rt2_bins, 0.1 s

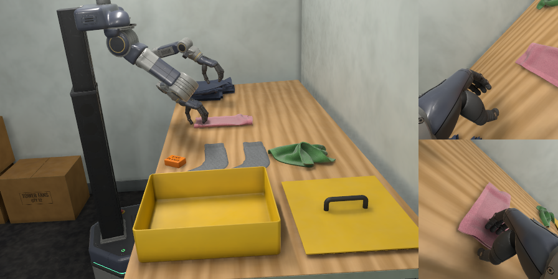R 380 -60 18, 10 -2 -100, 95 -29 10, 46, tips 15 16 124, 21 77 125, 4 78 125, -13 78 122, -27 80 110. L 523 129 160, 15 -8 -99, -86 49 -17, 45, tips 15 -17 124, 21 -77 126, 4 -77 125, -12 -77 122, -28 -79 109. Base. Camera 54 -1817 639, 19 91 -38, 97 -24 -8

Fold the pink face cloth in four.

0 128 128 128 128 128 128 132 128 128 128 128 128 128 128 128 128 127 125 128 128 127 128 128 128 128 128 128 128 135 128 128 128 128 128 128 128 128 128 128 128 128 128 128 128 128 128 128
